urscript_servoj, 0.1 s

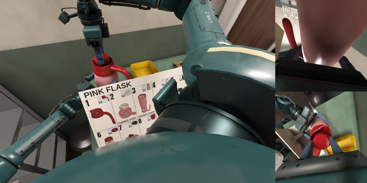R joints 115 58 -101 104 -75 97 -3, 439 -288 293, 0 0 -100, 74 -67 0, 52. L joints 62 -7 -96 55 24 38 41, 438 -288 192, -4 -98 20, 100 -4 1, 107. Torso joints 417. Base. Head -51 48. Camera 79 -62 542, 41 -52 -75, -78 -62 0
servoj([2.0027, 1.0194, -1.7709, 1.8094, -1.3136, 1.6876, -0.0541]) # right
rq_move(135) # right
servoj([1.0773, -0.1244, -1.6680, 0.9625, 0.4272, 0.6576, 0.7185]) # left
rq_move(8) # left
set_torso([0.417])
set_base([0.000, 0.000, 0.0000])
set_head([-0.8967, 0.8431])

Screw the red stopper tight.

servoj([2.0176, 1.0198, -1.7895, 1.8190, -1.3132, 1.6807, 0.4132]) # right
rq_move(157) # right
servoj([1.0739, -0.1239, -1.6644, 0.9629, 0.4300, 0.6589, 0.7167]) # left
rq_move(31) # left
set_base([0.000, 0.000, -0.0003])
